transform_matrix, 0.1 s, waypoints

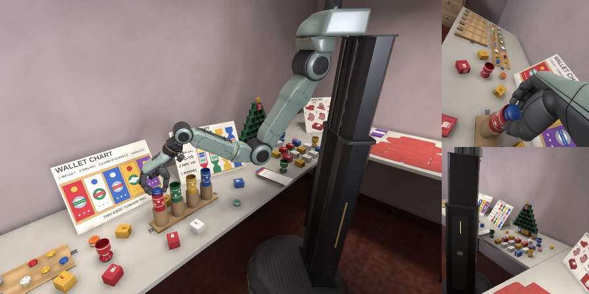R 703 199 185, 0 0 -100, 99 16 0, 33, tips 19 29 149, 31 81 149, 8 81 149, -14 52 67. Base. Camera 420 973 727, 2 -91 -42, -100 -1 -2
matrix: -0.160 0.987 0.003 0.703 0.987 0.160 -0.003 0.199 -0.003 0.003 -1.000 0.185; gripper: 0.033; thumb: 0.019 0.029 0.149; index: 0.031 0.081 0.149; middle: 0.008 0.081 0.149; ring: -0.014 0.052 0.067
base: 0.000 0.000 0.000

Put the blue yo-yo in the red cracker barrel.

matrix: -0.160 0.987 0.002 0.703 0.987 0.160 -0.003 0.199 -0.003 0.002 -1.000 0.184; gripper: 0.039; thumb: 0.019 0.026 0.149; index: 0.031 0.085 0.149; middle: 0.008 0.085 0.149
base: 0.000 0.000 0.001
